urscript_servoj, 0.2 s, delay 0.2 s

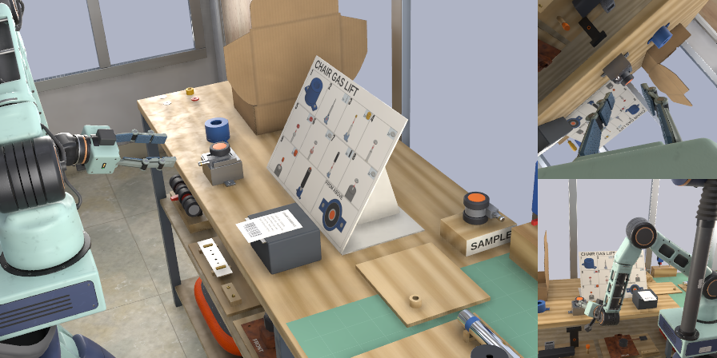R joints -88 51 -4 119 -100 66 17, 329 436 895, 94 15 -32, 0 90 43, 60. Torso joints 345. Base. Camera 45 -1158 1668, 28 83 -48, 93 -36 -8
servoj([-1.5423, 0.8840, -0.0714, 2.0835, -1.7412, 1.1585, 0.3010])
rq_move(143)
set_torso([0.345])
set_base([0.000, 0.000, 0.0000])

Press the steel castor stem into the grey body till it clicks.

halt
